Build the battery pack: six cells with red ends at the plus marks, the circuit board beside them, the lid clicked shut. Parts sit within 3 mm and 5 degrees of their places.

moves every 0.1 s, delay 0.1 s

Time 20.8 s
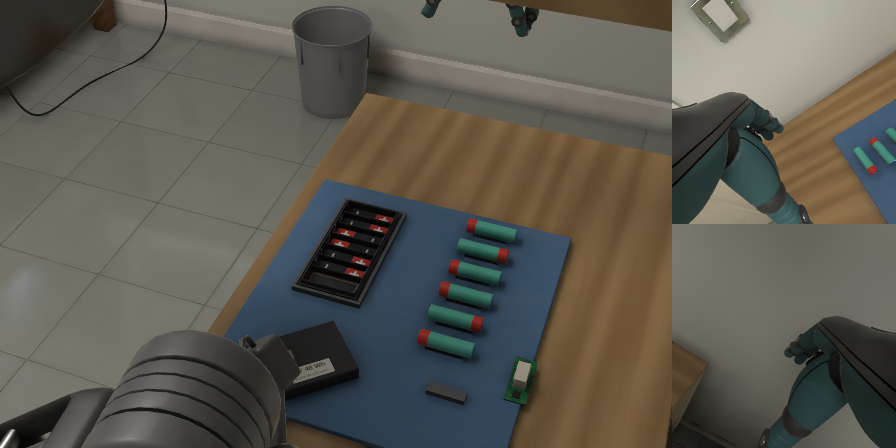C541 R509628304501600500593499463096t515488623i521606624m504606625r487607622e410627326 L543639506499600500407499537096t515512623i521394624m504394625r487393622e449604569

hold
Lm500502500
Li498500500m500519499r500511501
Li496500500m500544485r500542494
Li495500500m502555462r502564467
Lm502542456r503552448
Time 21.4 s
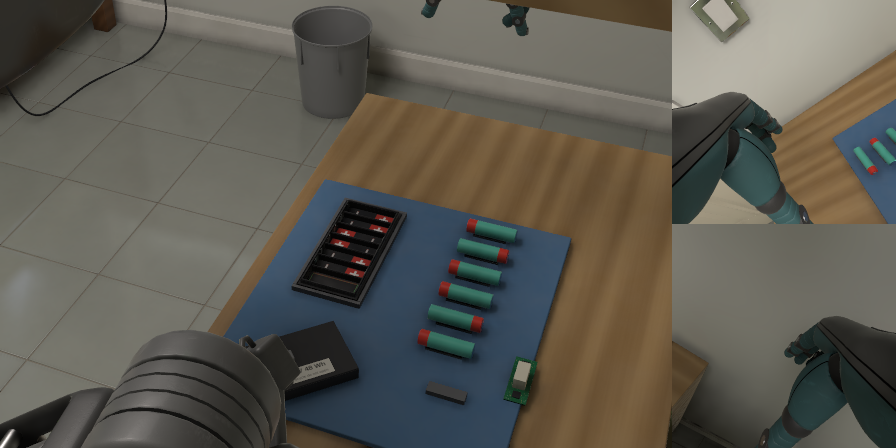C541 R509628304501600500593499463096t515488623i521606624m504606625r487607622e410627326 L543639506499600500407499537086t515512623i518395624m504427618r487422620e449604569

Li498500500m502518468r503524455
Lr501503475
Lm500501494r500500492
Lt500499500i500501500m500500496r500500496
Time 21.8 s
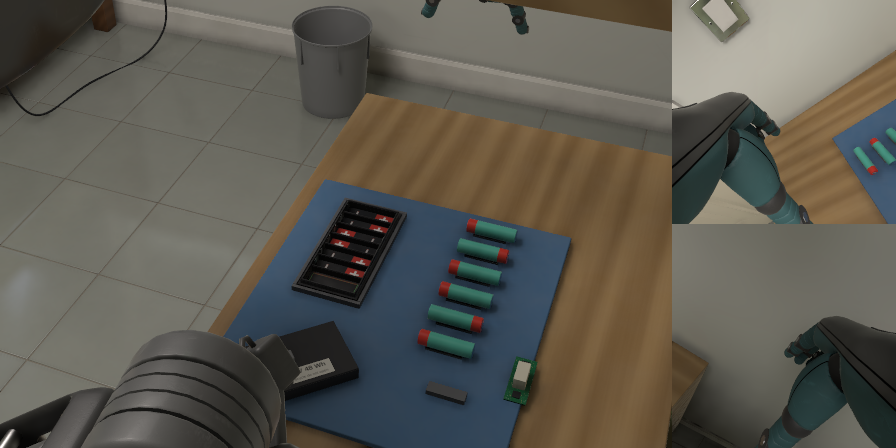C541 R509628304501600500593499463096t515488623i521606624m504606625r487607622e410627326 L543639506499600500407499537072t515512623i516395624m506456578r490460568e449604569

L500504496t500488501i500511501
L501510491t500491501i500509501
L503520482t500492501i500508501
L503530474i500504501
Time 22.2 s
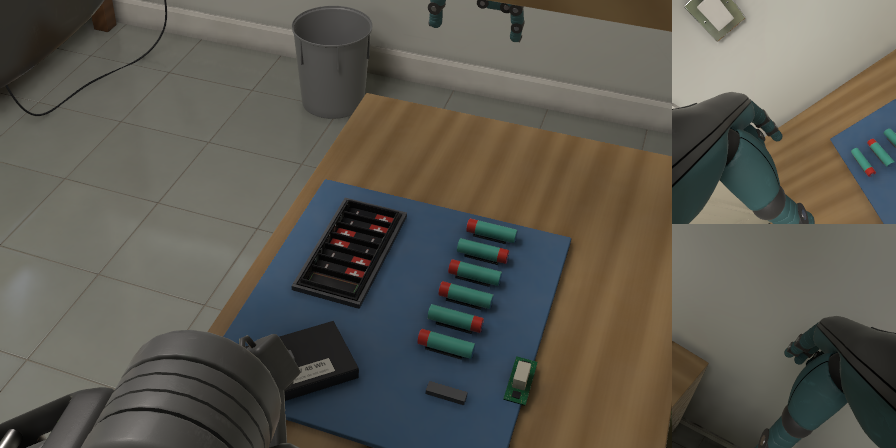C541 R509628304501600500593499463096t515488623i521606624m504606625r487607622e410627326 L543642504499600500407499537058t515503624i516404625m506456575r490460566e450604569

L504538468t500492501i500508501m500500498r500499499
L504543466t500499500i499500500m500500499r500499500
L504546466t500494500i500506500r500500499
L504548467t500501500i500498500r500500501
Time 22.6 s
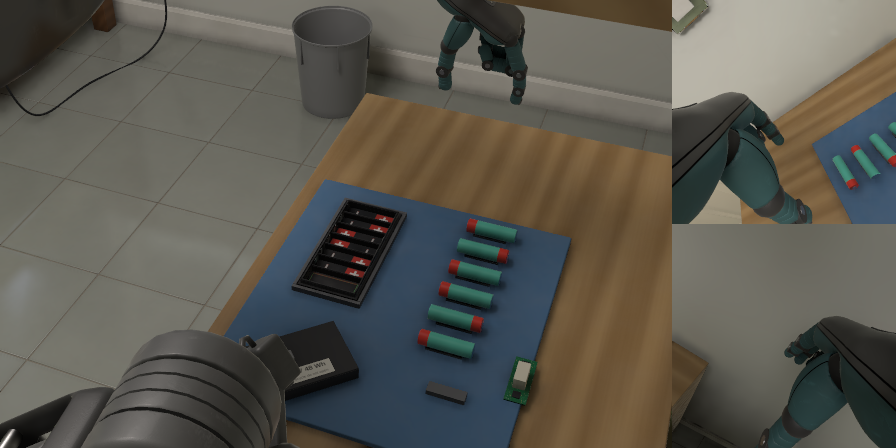C541 R509628304501600500593499463096t515488623i521606624m504606625r487607622e410627326 L544658491499600500407499537051t515498625i515409626m506456574r490459565e459606568

L503549468t500501500m500500501
L503550469
L502549471i500498499
L502547475
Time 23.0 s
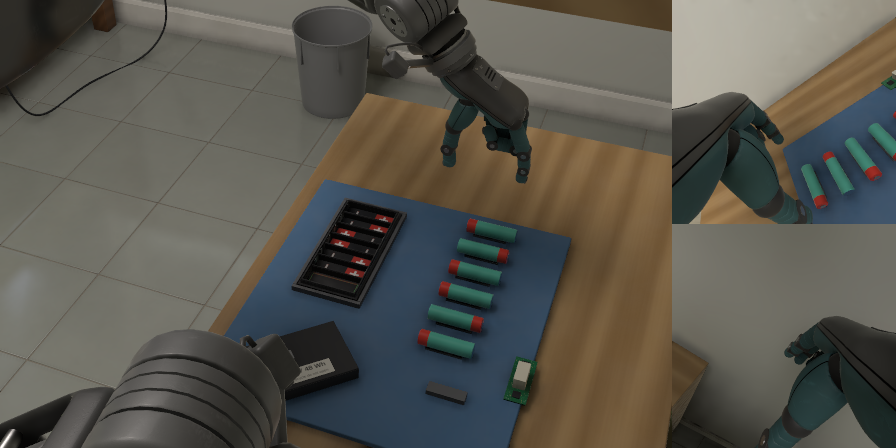C541 R509628304501600500593499463096t515488623i521606624m504606625r487607622e410627326 L546678478499600500407499537052t515499625i515408626m506456574r490460566e465618558

L502539481
L501529487500500499500
L501516493
L500507498
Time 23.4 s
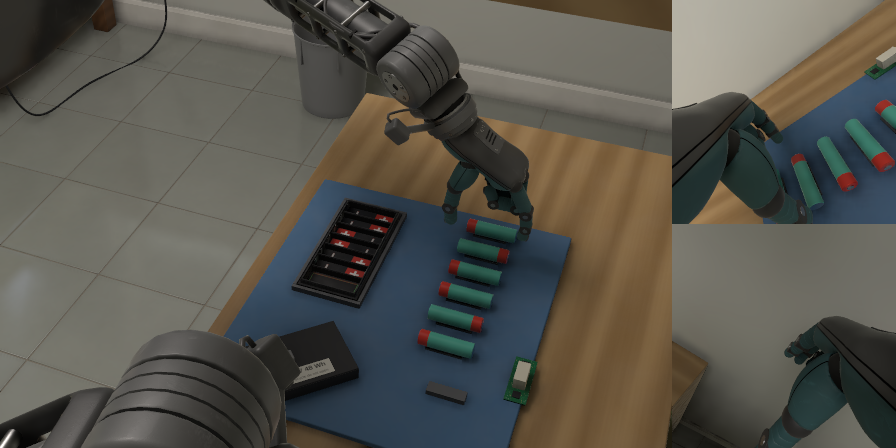C541 R509628304501600500593499463096t515488623i521606624m504606625r487607622e410627326 L546692471500600500407499537052t515499625i515407625m506456574r490460566e465629548

hold
hold
hold
hold
L499507500
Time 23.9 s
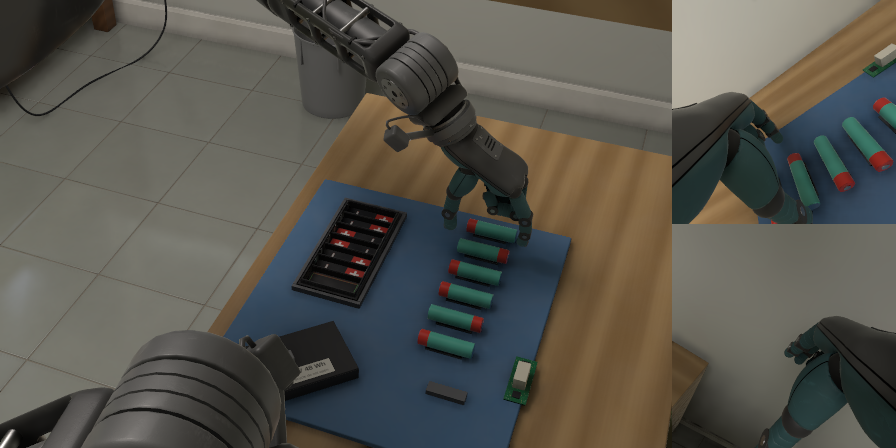C541 R509628304501600500593499463096t515488623i521606624m504606625r487607622e410627326 L546693470500600500407500537052t515499625i515407625m506456574r490460566e464630547

L499514500
L499516500
L499513500t500496499i500508500
L500509500t500490499i500514500
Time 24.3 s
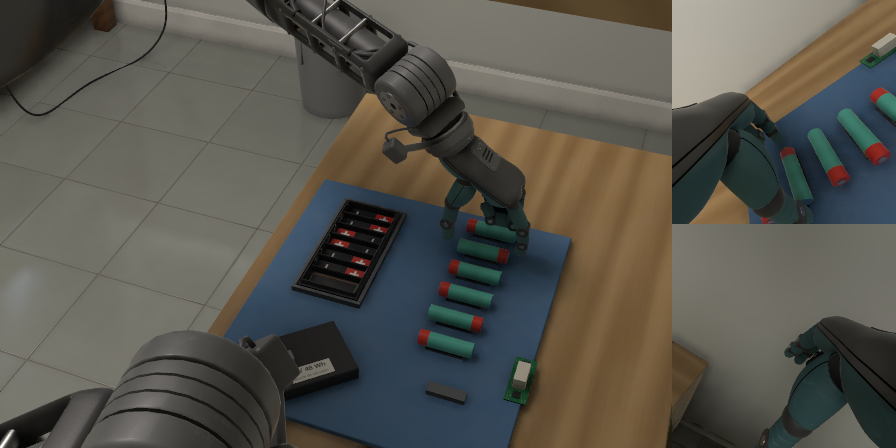C541 R509628304501600500593499463096t515488623i521606624m504606625r487607622e410627326 L546698470500600500407500537052t515499625i515407625m506456574r490460566e463631546

L500506500t500489499
Lt500499500i500501500
Lt500494500i500506500m500500499r500500499
Lt500487500i500512499m500500497r500500497
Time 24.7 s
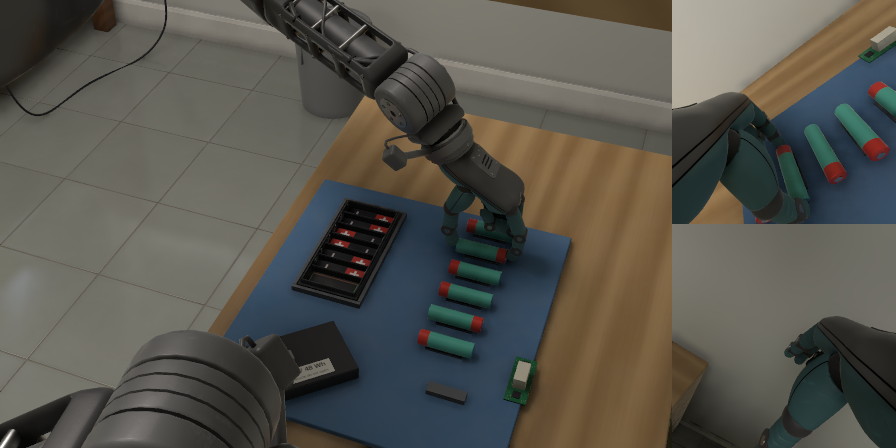C541 R509628304501600500593499463096t515488623i521606624m504606625r487607622e410627326 L546700470500600500407500537042t515493624i515416625m506456574r490460566e463632545

Lt500483500i501517499
L500499500m500500497r500500497
L499493500t501482499i502518499m500500497r500500497
L498486501m500500497r500500497
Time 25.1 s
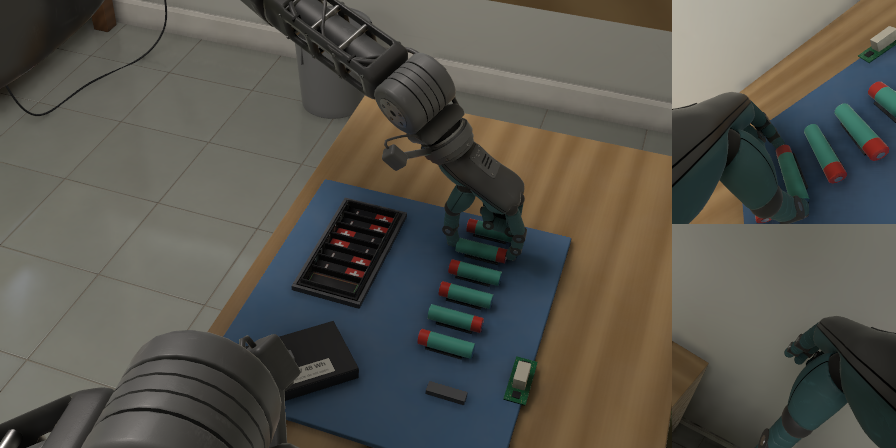C541 R509628304501600500593499463096t515488623i521606624m504606625r487607622e410627326 L546700470500600500407500537040t515492625i515417625m506456571r490459563e463632545

L489479506i501517498m500500497r500500497
L478477511m500500497r500500497
L465482518
L458489521m500500497r500499497
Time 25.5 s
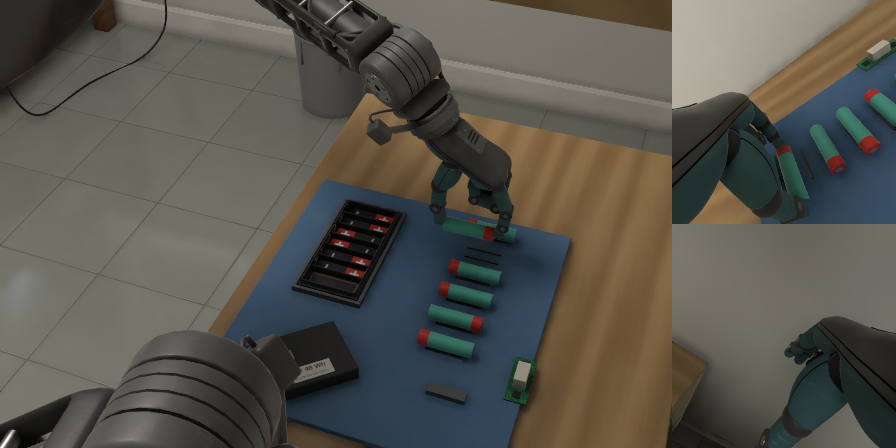C541 R509628304501600500593499463096t515488623i521606624m504606625r487607622e410627326 L540691474500600500407500537040t515492625i515417626m506456567r490459559e460628550

L454495523
L454499523m500500497
L457502522m500499498r499499499
L462505519500500501500
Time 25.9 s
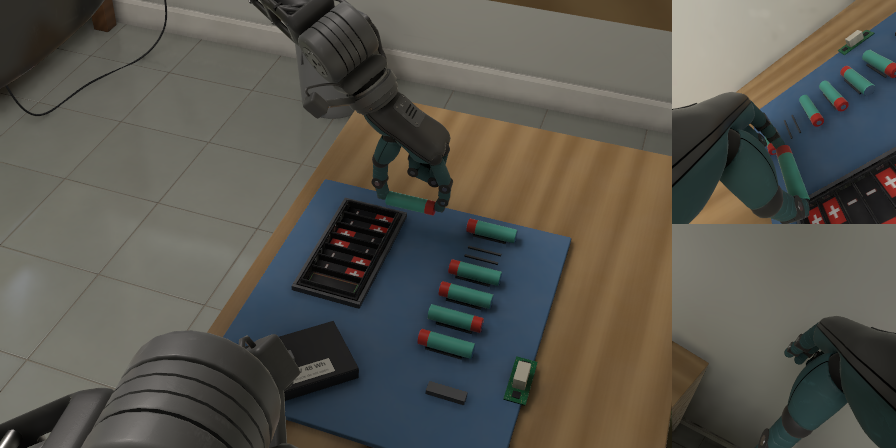C541 R509628304501600500593499463096t515488623i521606624m504606625r487607622e410627326 L521690483500600500407500537040t515492625i515417625m506456564r490458556e446617560

L472506515
L481505510
L491503505
hold
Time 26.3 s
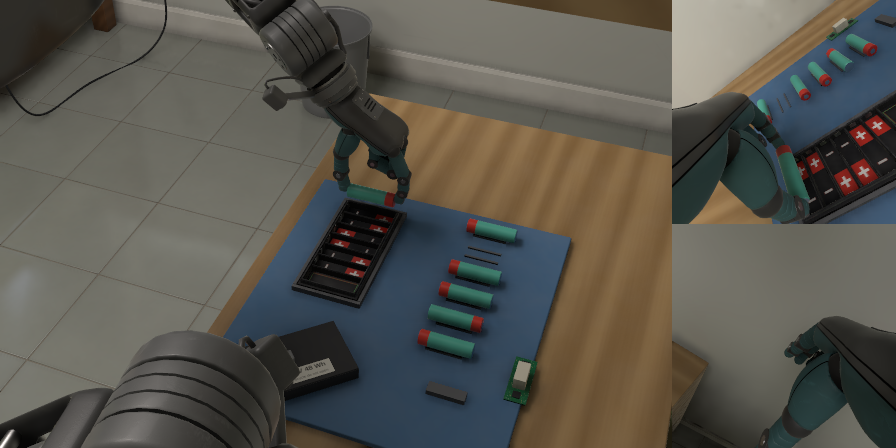C541 R509628304501600500593499463096t515488623i521606624m504606625r487607622e410627326 L511691489499600500407499537041t515492625i515417625m506455563r489458556e435610564

hold
L500505500
L500510500
L501511500
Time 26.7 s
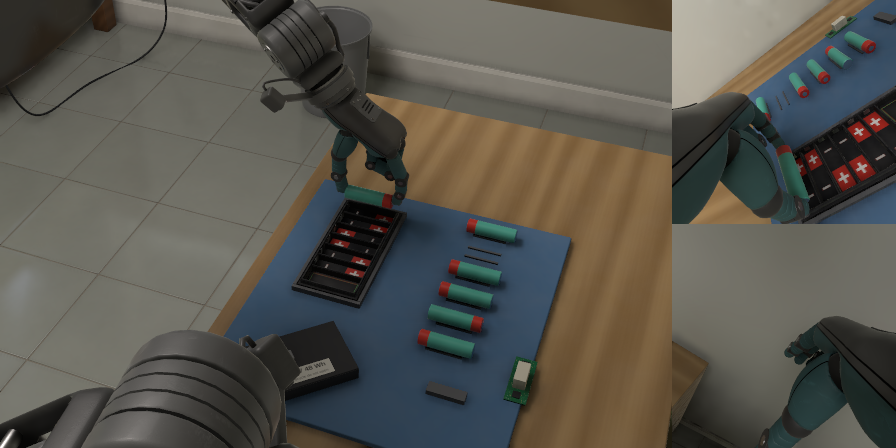C541 R509628304501600500593499463096t515488623i521606624m504606625r487607622e410627326 L510693489499600500407499537041t515492625i515417625m506455563r489458556e434610564

L501509500
L501508501
L500506501t500487499i501513499r500499500
L500504500t500496500i500504500r500499500
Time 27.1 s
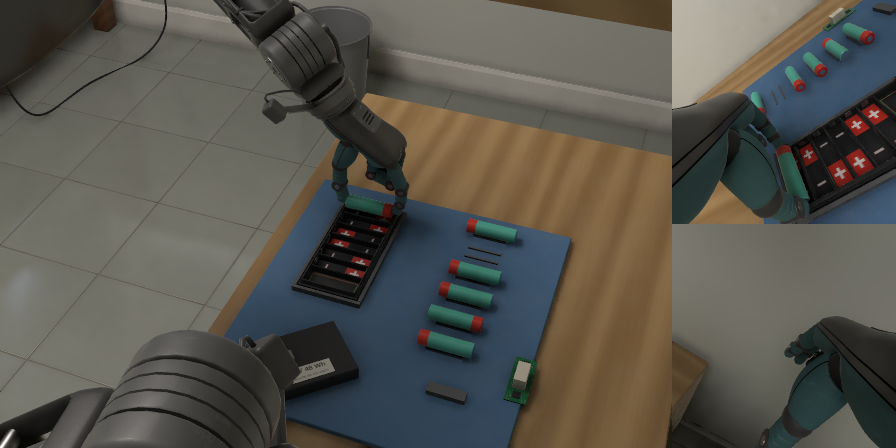C541 R509628304501600500593499463096t515488623i521606624m504606625r487607622e410627326 L511697489499600500407499537041t515492625i515417625m506455563r489458556e434612562

Lt500501500i500499500r500501500
Lt500503500i500497500r500501500
Lt500505500i500495500
Lt500508500i500490500m500501505r500501504
Lt500504500i500493500m500500506r501501505
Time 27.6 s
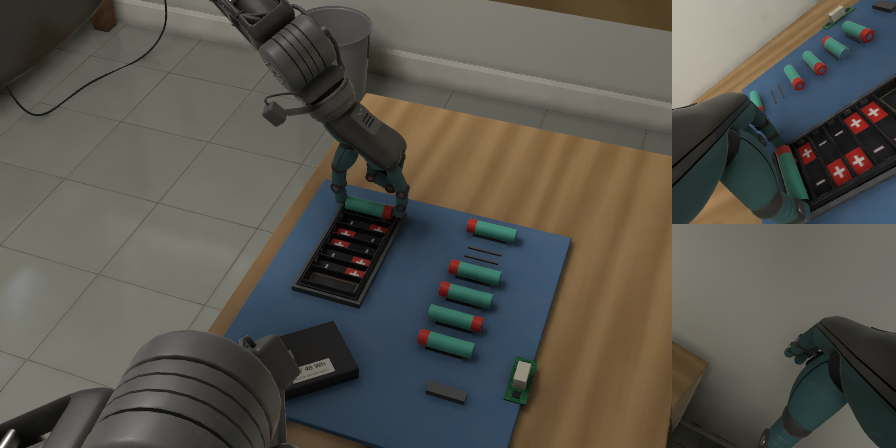C541 R509628304501600500593499463096t515488623i521606624m504606625r487607622e410627326 L511697489499600500407499537046t515495625i515414626m506455563r489458556e434612562

L500499500m500500506r500500507
L500493500m500500506r500501506
L501485498m500501505r500501505e504493506
L507481487e510502501
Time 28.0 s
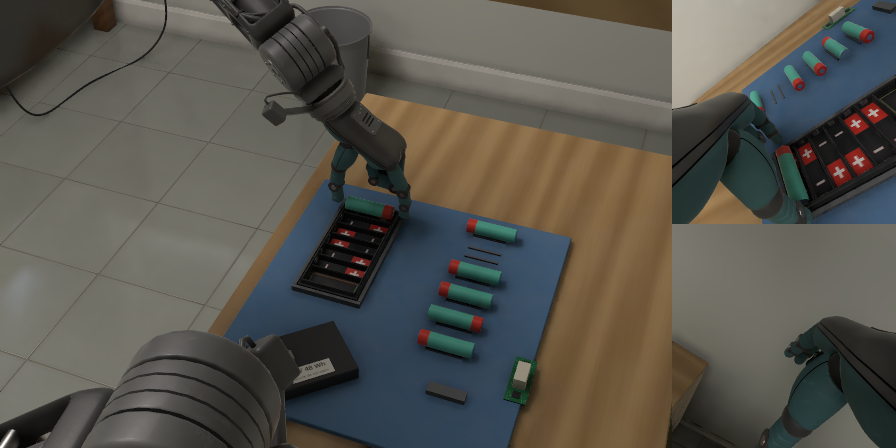C541 R509628304501600500593499463096t515488623i521606624m504606625r487607622e410627326 L511696489499600500407499537053t515499625i514407626m506455570r490459563e434612562

L514482474e516516493
L520488460m500500501e521532481
L522494454e524539472
L524498452e525541465
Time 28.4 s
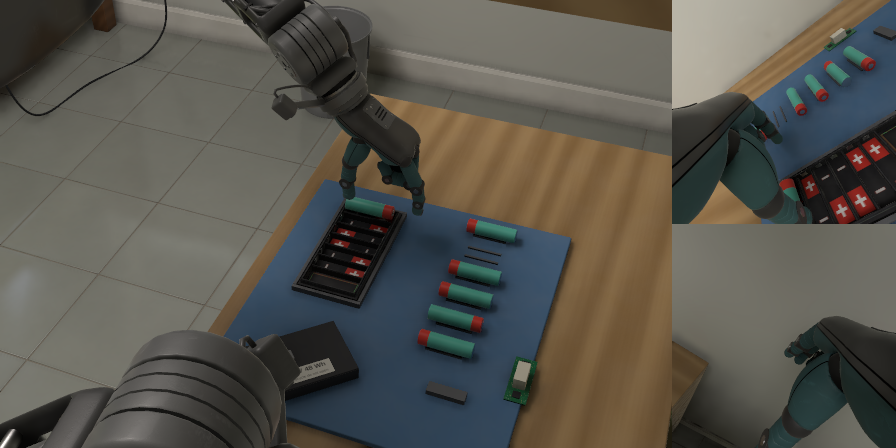C541 R509628304501600500593499463096t515488623i521606624m504606625r487607622e410627326 L515690480499600500407499537052t515499625i514407626m506456574r490460566e440617559

L524500452e525538461
L524503452e525535458
L524504453
L522506455
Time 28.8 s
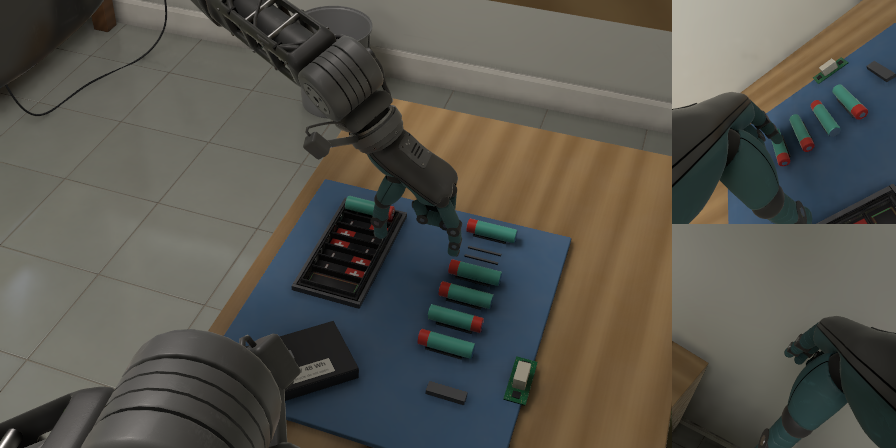C541 R509628304501600500593499463096t515488623i521606624m504606625r487607622e410627326 L525690460499600500407499537053t515499625i514407626m506456574r490460566e450633543

L520506460
L515507470
L510505481
L505504491
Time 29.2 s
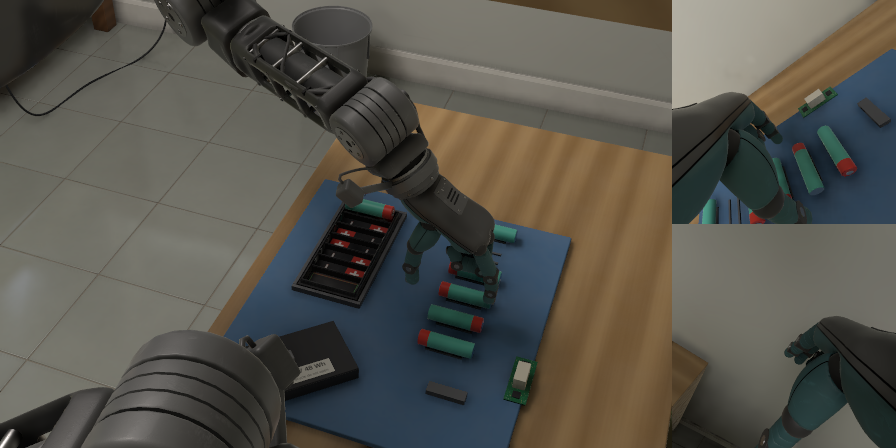C541 R509628304501600500593499463096t515488623i521606624m504606625r487607622e410627326 L532692445499600500407499537053t515499625i514407626m506456574r490460566e458642527

hold
hold
hold
hold
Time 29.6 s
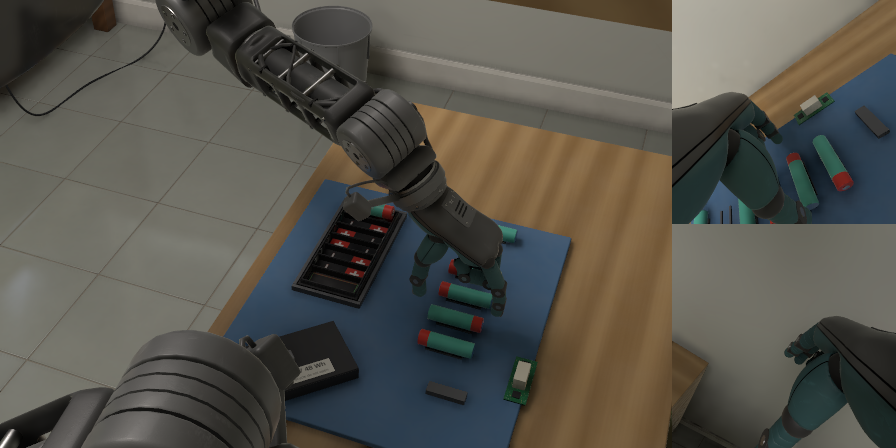C541 R509628304501600500593499463096t515488623i521606624m504606625r487607622e410627326 L534693441499600500407499537053t515499625i514407626m506456574r490460566e459643525

L500506500
L499513500
L499515500499501500500
L499513501t500495500i500505500
L500509501t500489500i500511500
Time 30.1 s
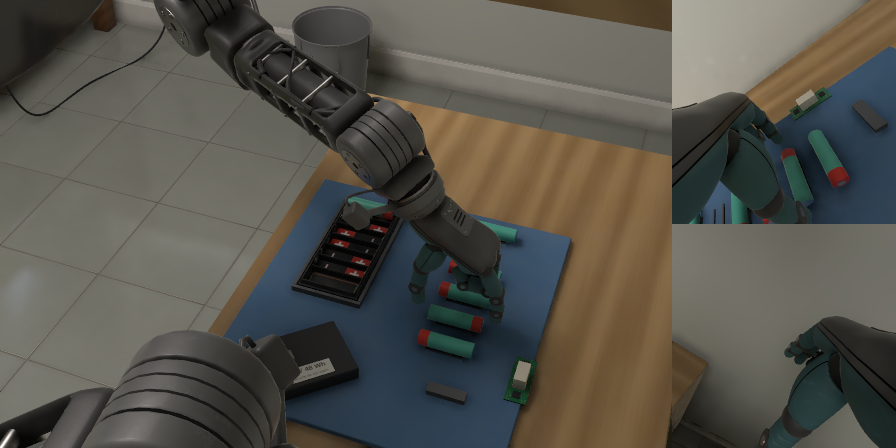C541 R509628304501600500593499463096t515488623i521606624m504606625r487607622e410627326 L534697441499600500407499538053t515499625i514407626m506456574r490460566e458643524

L500505500t500489500i500511500
Lt500494500i500504500
L500501500t501499500i501502500m500500499
Lt501492500i501508500m500500497r500500497
Lt501487499i502514499
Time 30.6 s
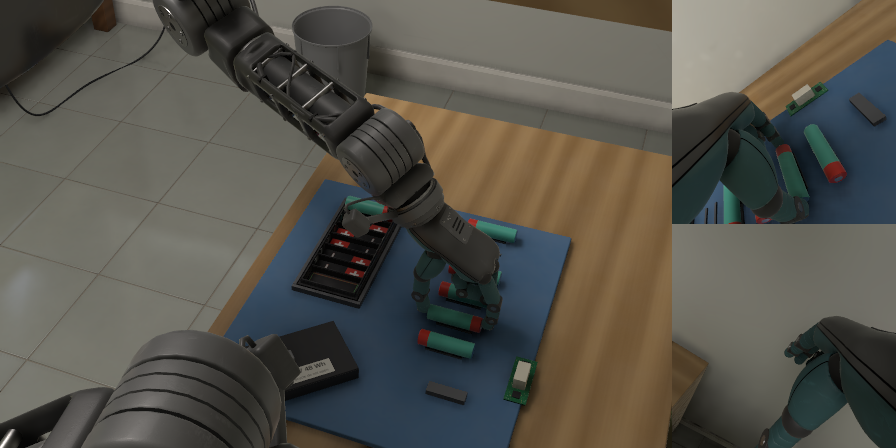C541 R509628304501600500593499463096t515488623i521606624m504606625r487607622e410627326 L534700441499600499408500538042t515492625i515415625m506456574r490460566e458643524

L500499500m500500497r500500497
L499493500t501483499i501517499m500500497r500500497
L498485502m500500497
L494479510m500500497r500500497
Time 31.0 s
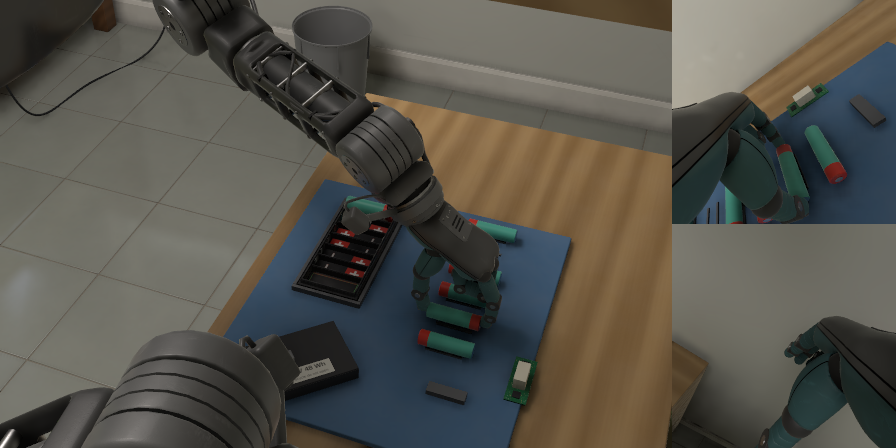C541 R509628304501600500593499463096t515488623i521606624m504606625r487607622e410627326 L534698441499600499408500538040t515491624i515416626m506456570r490460562e458643525

L488477521m500500497r500499497
L480481533
L475487541t501483498m500500497r500499497
L473493544e478473544
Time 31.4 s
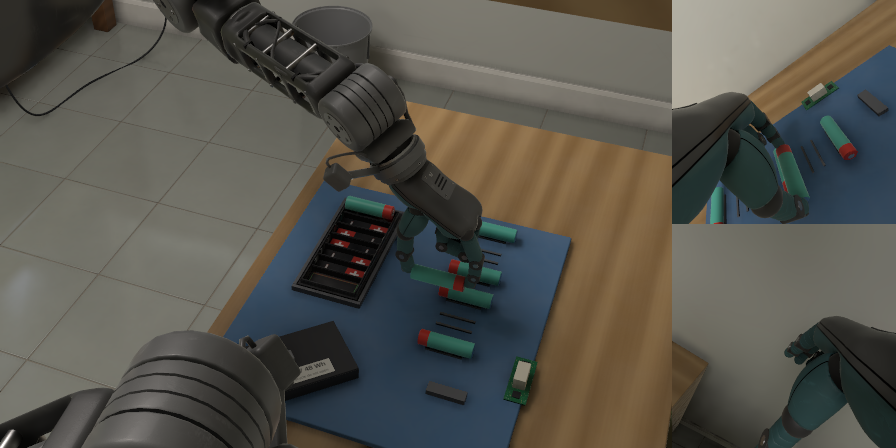C541 R509628304501600500593499463096t515488623i521606624m504606625r487607622e410627326 L528690451499600499407500538040t515491625i515416626m506456566r490459558e454639533

L474497544501499500500m500500497r500499498e478469543
L474500544e476466539
L474502543i502517498m500499498r500498499
L475504540
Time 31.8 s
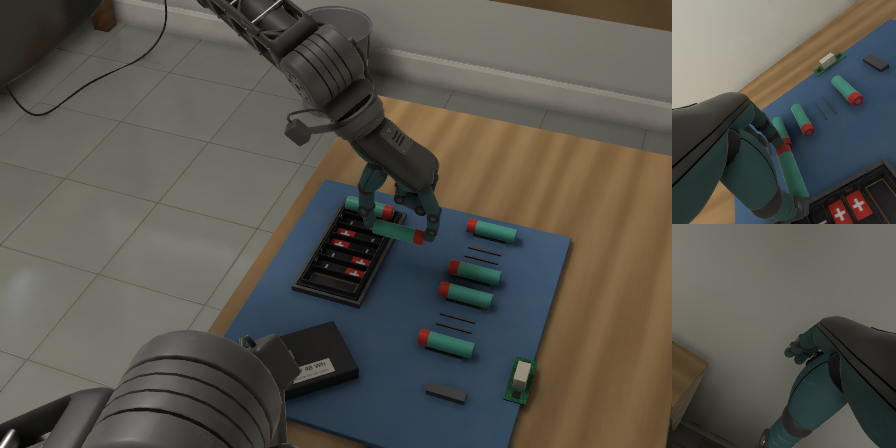C541 R509628304501600500593499463096t515488623i521606624m504606625r487607622e410627326 L517689470499600500407500537039t515491624i515416626m506456563r490458556e445627551

L478506535
L484506527
L489505518
L495503509
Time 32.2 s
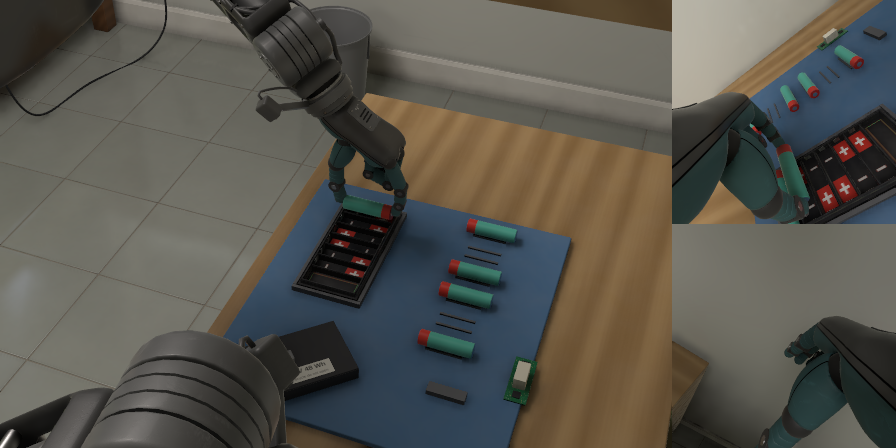C541 R509628304501600500593499463096t515488623i521606624m504606625r487607622e410627326 L509691483499600500407499537040t515491624i515417625m506455562r490456555e436614561

hold
hold
L500500500
L500501500
L500505500
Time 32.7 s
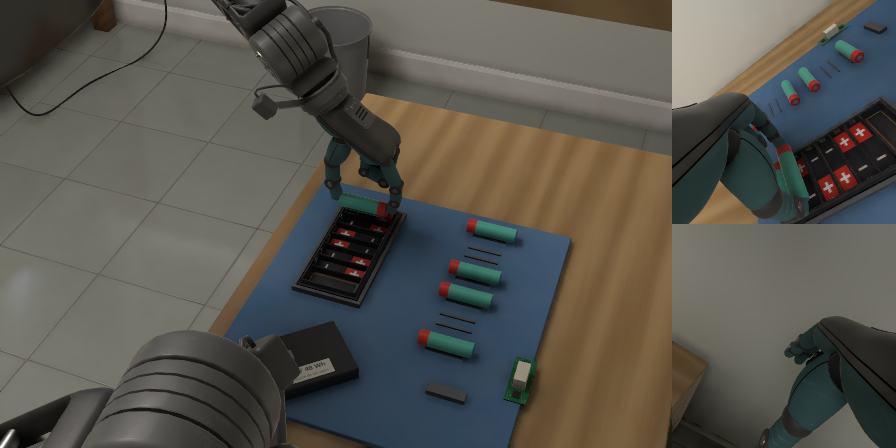C541 R509628304501600500593499463096t515488623i521606624m504606625r487607622e410627326 L508691485499600500407499537040t515491624i515417625m506455562r490456555e434612562

L500509500
L500510500500500499500
L500510500
L500508500
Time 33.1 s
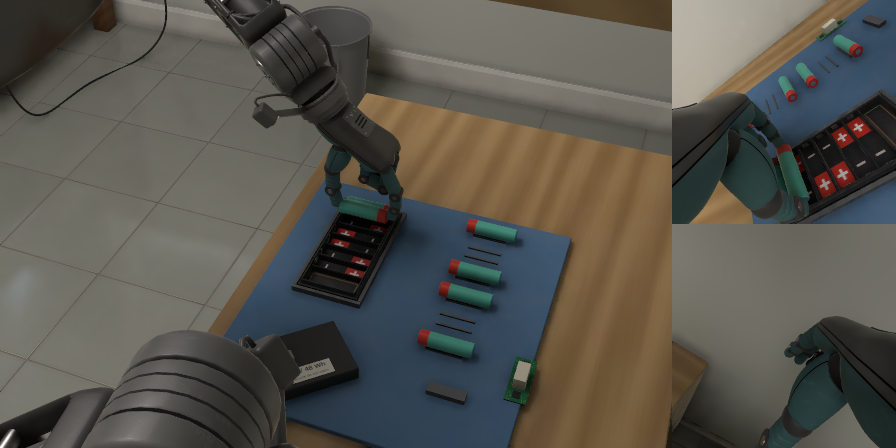C541 R509628304501600500593499463096t515488623i521606624m504606625r487607622e410627326 L509695485500600500407500537040t515491624i515417625m506455562r490456555e434613561

L500507500t501487499i500512499
Lt500496500i500504500
L500502500t500501500i500499500
Lt500503500i501497500
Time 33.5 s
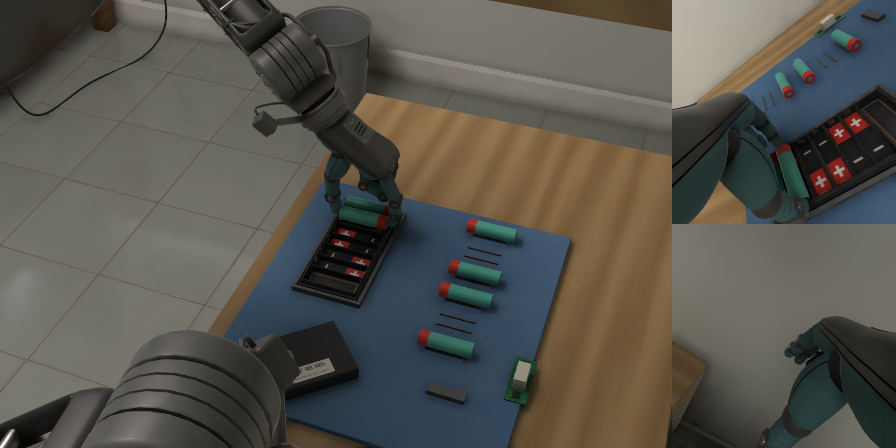C541 R509628304501600500593499463096t515488623i521606624m504606625r487607622e410627326 L508697484500600500407500537041t515492624i515416625m506455562r490456555e433615560

Lt500505500i500495500
Lt500508500i500491500m500501505r500502504
Lt500506500i500494500m500502507r500501505
Lt500503500i500497500m500501509r500501505
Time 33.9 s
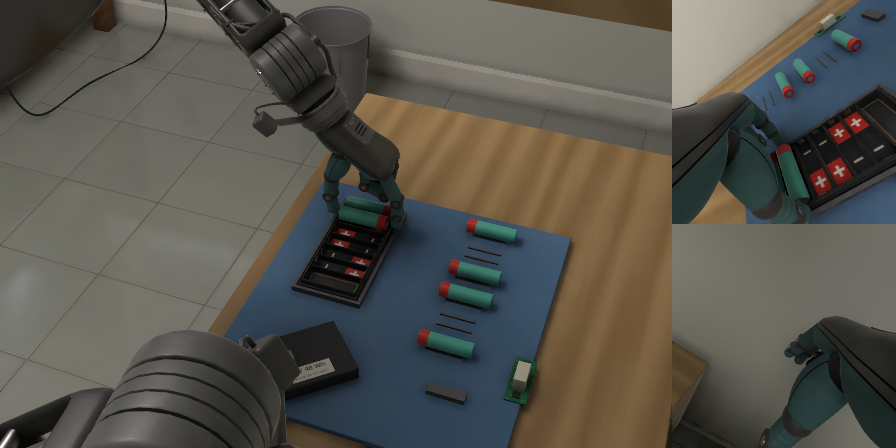C541 R509628304501600500593499463096t515488623i521606624m504606625r487607622e410627326 L508697484500600500407500537051t515498624i515408626m506456565r490458557e433615560

L500499500m500500506r500501506
L500493500m500500505
L502486500m500500503r500501504
L515483499r500501502e517496508
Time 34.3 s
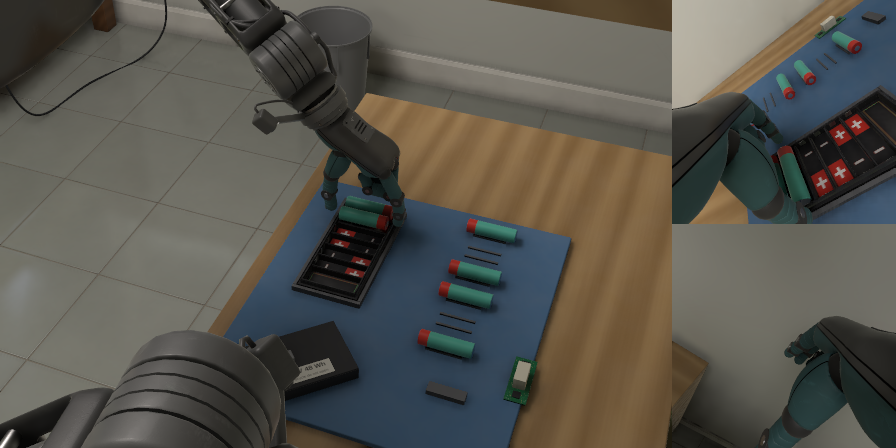C541 R509628304501600500593499463096t515488623i521606624m504606625r487607622e410627326 L509695484500600500407500537053t515500624i515407626m506457573r490459564e433614560

L529485497
L544489496
L549495495
L552499495
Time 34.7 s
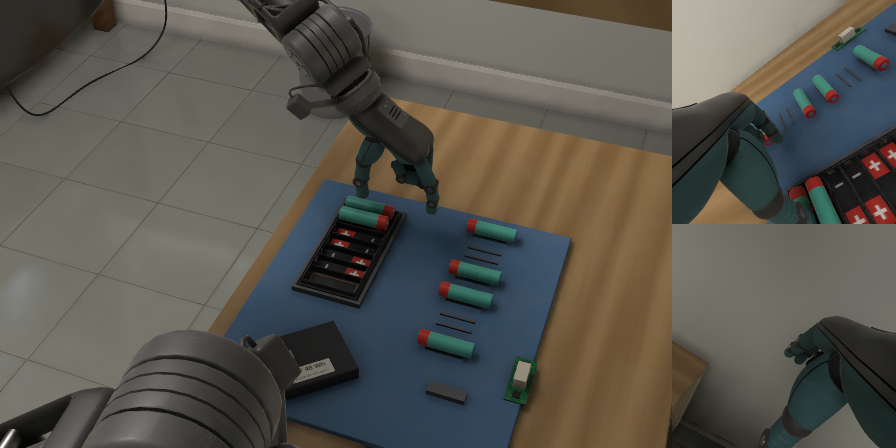C541 R509628304501600500593499463096t515488623i521606624m504606625r487607622e410627326 L522690483500600500407500537053t515500624i515407626m506457574r490460566e443615562

L552502495
L549504496
L543505496
L532505497
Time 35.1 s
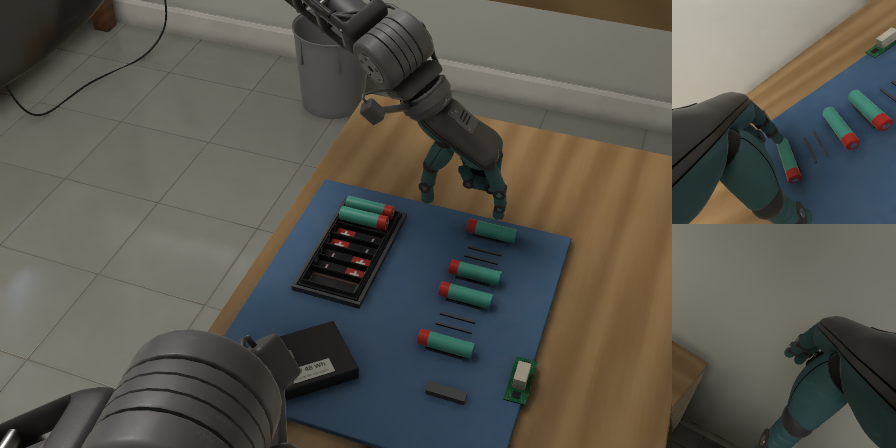C541 R509628304501600500593499463096t515488623i521606624m504606625r487607622e410627326 L542692481500600500407500537053t515500624i515407626m506457574r490460566e459621557

L522505498
L511503499
hold
hold
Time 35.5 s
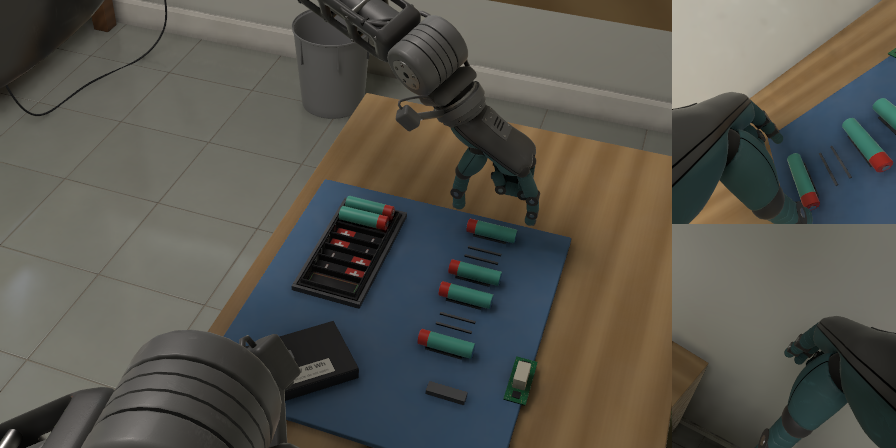C541 R509628304501600500593499463096t515488623i521606624m504606625r487607622e410627326 L550693480500600500407500537053t515500624i515407626m506457574r490460566e466624553

hold
hold
L499508500500501501500
L499515500
L500517501
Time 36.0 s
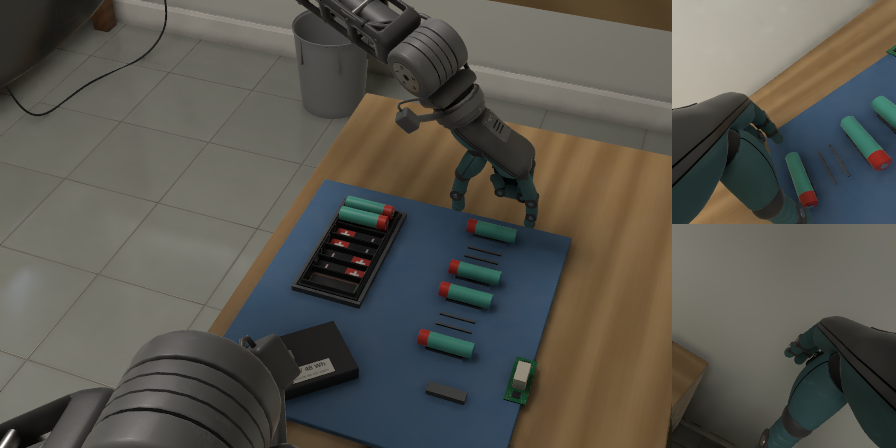C541 R509628304501600500593499463096t515488623i521606624m504606625r487607622e410627326 L550695480499600500407499538053t515500624i515407626m506457574r490460566e466624553

L500513500t500494500i500505500
L500509500t500488500i500511500
L500505500t500488500i500511500
Lt500499500i500501500
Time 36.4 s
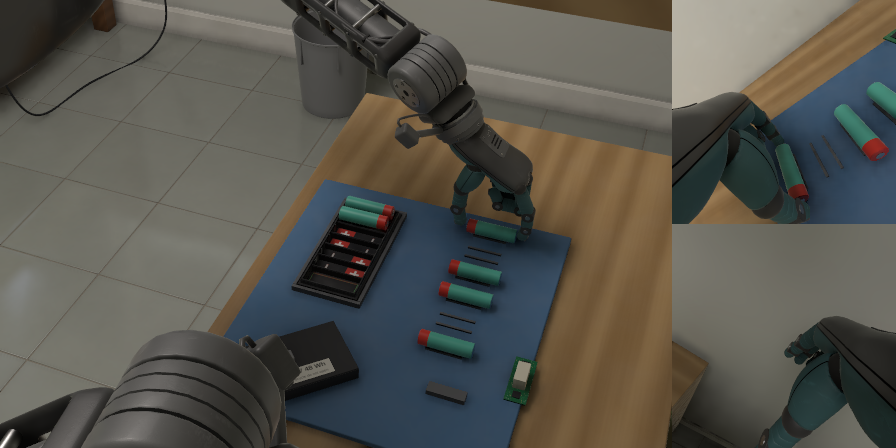C541 R509628304501600500593499463096t515488623i521606624m504606625r487607622e410627326 L550700480499600500407499538042t515492624i515414626m506457574r490460566e466626551

Lt500496500i500504500m500500499
Lt501489500i501510500m500500497r500500497
Lt501484499i501515499
L500499500m500500497r500500497
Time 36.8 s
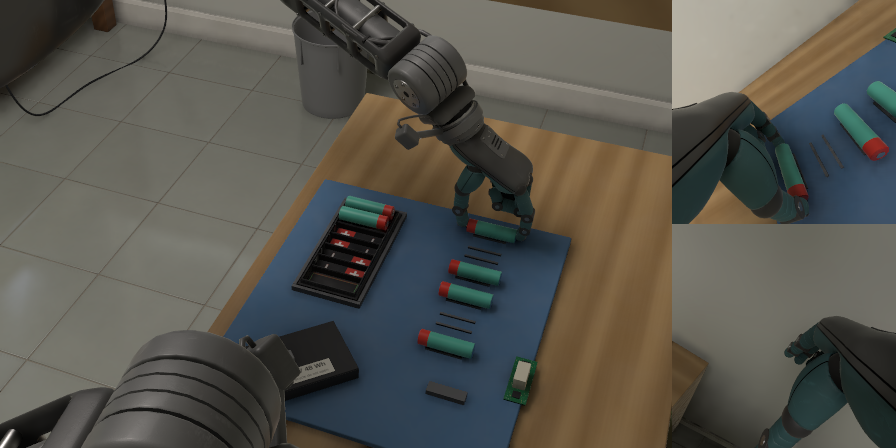C541 R509628304501600500593499463096t515488623i521606624m504606625r487607622e410627326 L550700480499600500407499538040t515491625i515416626m506457572r490460564e466626551

L499493500t501483499i501516499m500500497r500500497
L497484500m500500497
L486477500m500500497r500500497
L472476499m500500497r500499497
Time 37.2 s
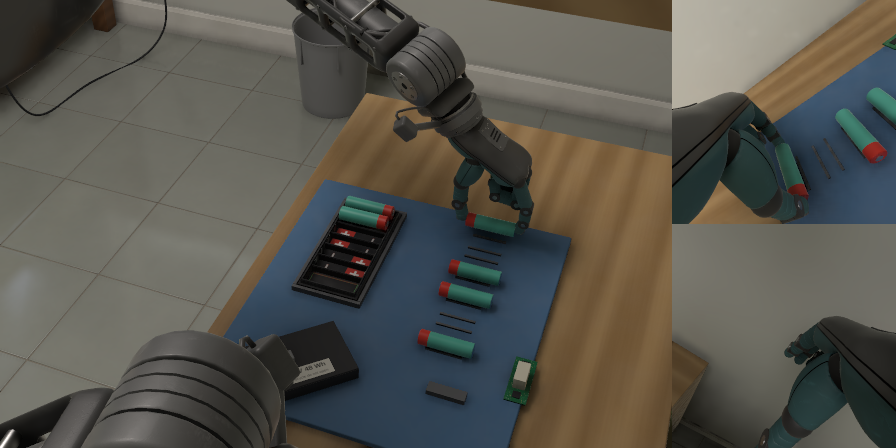C541 R509628304501600500593499463096t515488623i521606624m504606625r487607622e410627326 L549696480499600500407499538039t515490625i515416626m506457569r490460561e466625552

L457482498e476486517
L449489498i501517498m500500497r500499498e469487515
L446495498e464488511
L445499498m500499497r500499498e461490507
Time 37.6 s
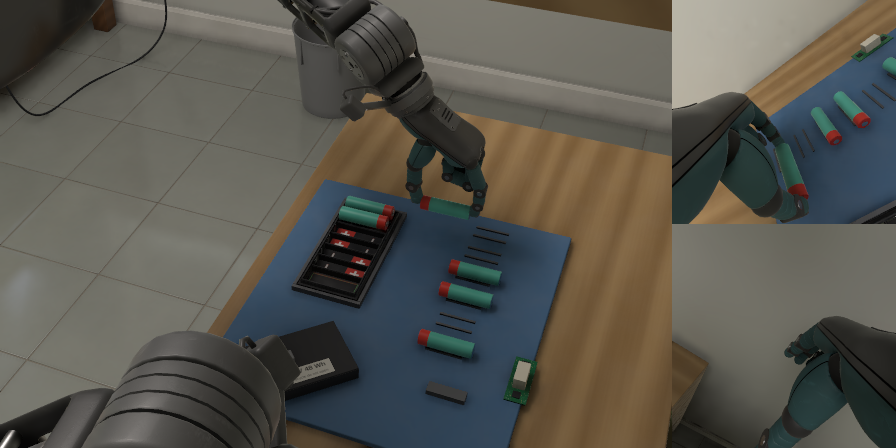C541 R509628304501600500593499463096t515488623i521606624m504606625r487607622e410627326 L531689480499600500407499538039t515490625i515416625m506457565r490459558e457620559

L448502498e461491503
L453505498500499501500e464493501
L465506498
L477506499
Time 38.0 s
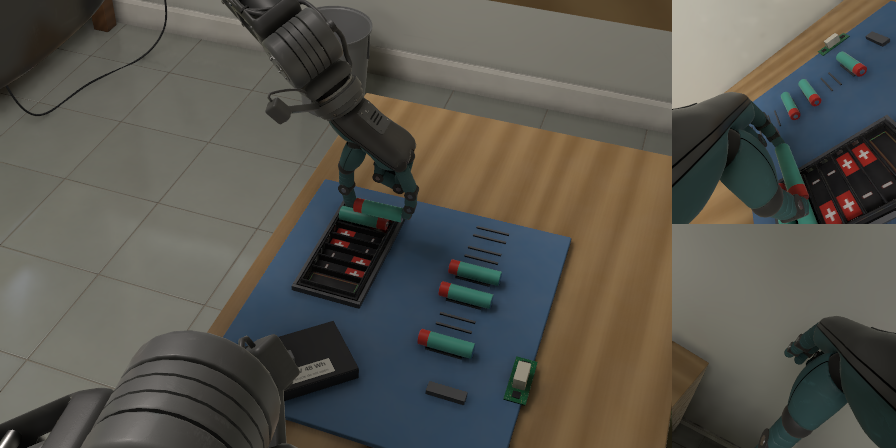C541 R509628304501600500593499463096t515488623i521606624m504606625r487607622e410627326 L511690479499600500407499537040t515491625i515416625m506456563r490458556e441616561

L489503500
L496501500
hold
hold
L500505500501501501500
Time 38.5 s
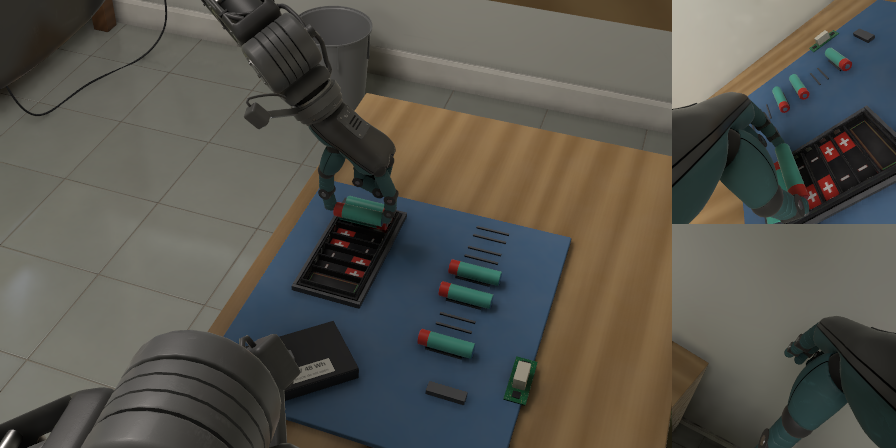C541 R509628304501600500593499463096t515488623i521606624m504606625r487607622e410627326 L506691479499600500407499537040t515491625i515416625m506456563r490458556e435615561

L500510500
L500512500
L500510500500500501500t500484498m500499500r500499500
L500509500
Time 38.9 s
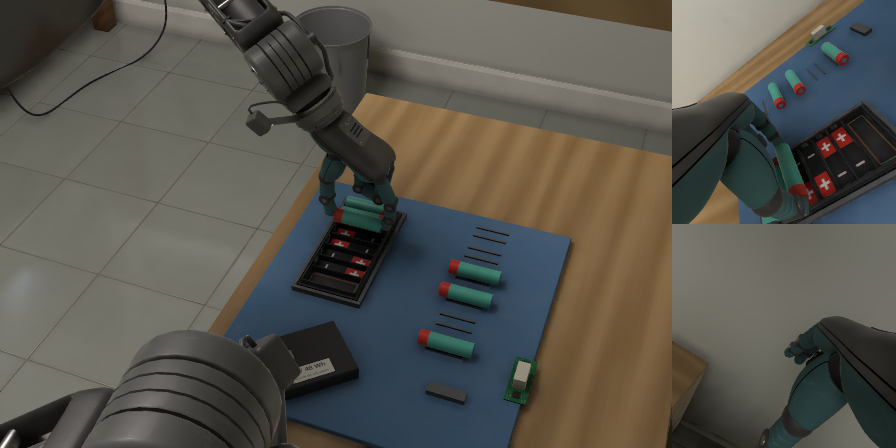C541 R509628304501600500593499463096t515488623i521606624m504606625r487607622e410627326 L506694479498600501407498538040t515491625i515416625m506456563r490458556e436616560

L501507500t500488499i501512499
L500504500t500496500i500504500m500501500
L500502500t500501500i500499500m500501500r500501500
Lt500503500i500497500
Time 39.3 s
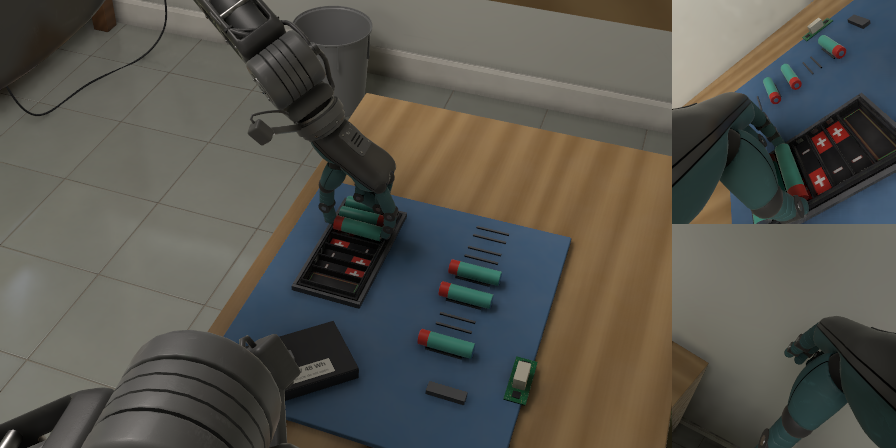C541 R509628304501600500593499463096t515488623i521606624m504606625r487607622e410627326 L506697479497600501407497538041t515491624i515416625m506455563r490457556e436617559

Lt500505500i500495500
Lt500508500i500491500m500501505r500501504
Lt500505500i500494500m500500506r500502506
Lm500499507r500502506
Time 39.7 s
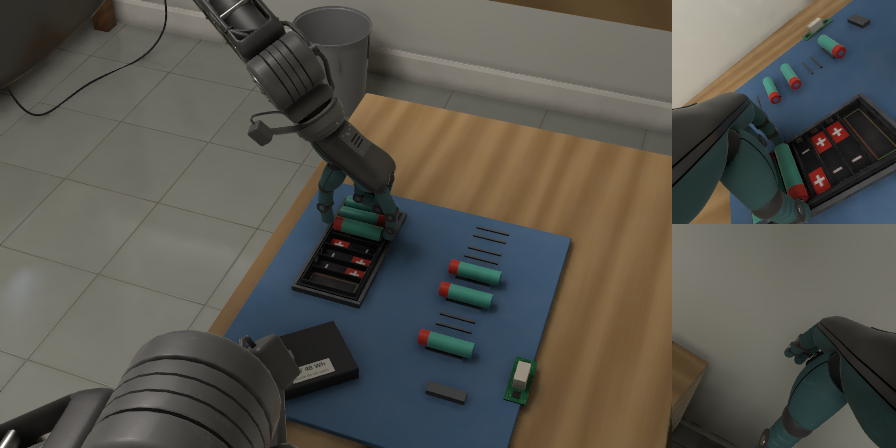C541 R509628304501600500593499463096t515488623i521606624m504606625r487607622e410627326 L506697479497600501407497538048t515496625i515410625m506456564r490458557e436617559

L500499500m500500506r500501506
L500493500m500501505
L502486499r500500503
L512483494
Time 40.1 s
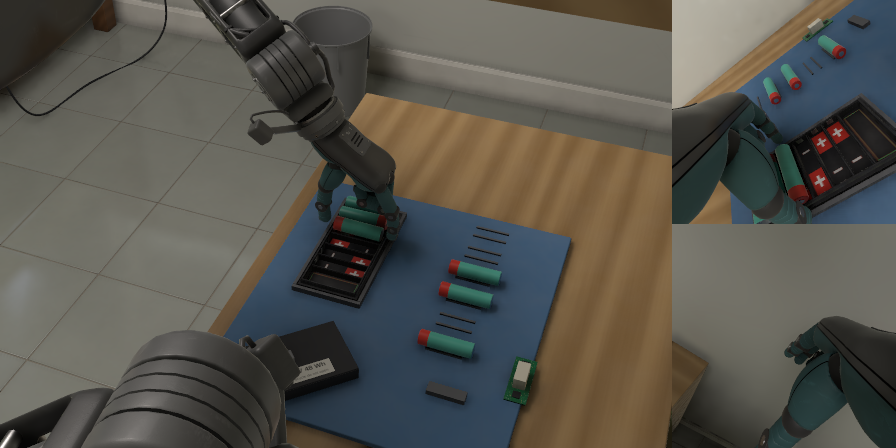C541 R509628304501600500593499463096t515488623i521606624m504606625r487607622e410627326 L506696479497600501407497538052t515499624i515407625m506456572r490460565e436617559

L524484488500500499500
L537489481
L543495478
L546500477499500499500
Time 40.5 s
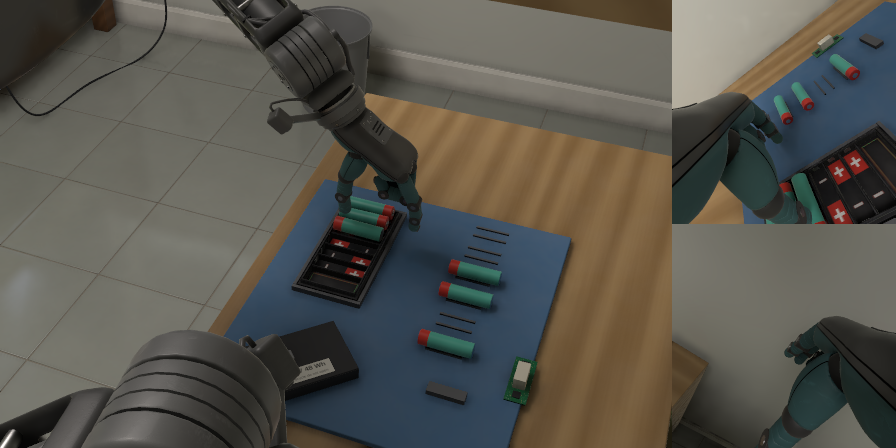C541 R509628304501600500593499463096t515488623i521606624m504606625r487607622e410627326 L515690475498600501407498538052t515499624i515407625m506457574r490460566e443621557

L545502477
L542504479e533519476
L537505481e529515478
L528505487e520511482
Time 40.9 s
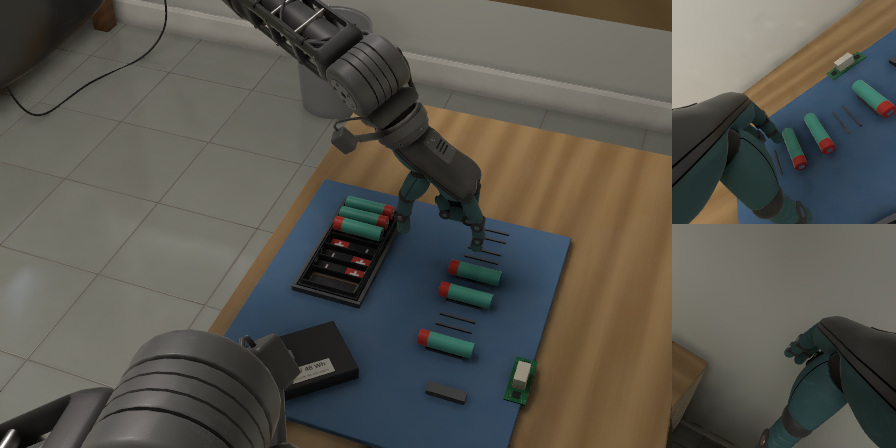C541 R509628304501600500593499463096t515488623i521606624m504606625r487607622e410627326 L533691465499600500407499538052t515499624i515407625m506457574r490460566e457631547

L518505491499499499500e512508487
L509503495e506503494
Le502501498
hold
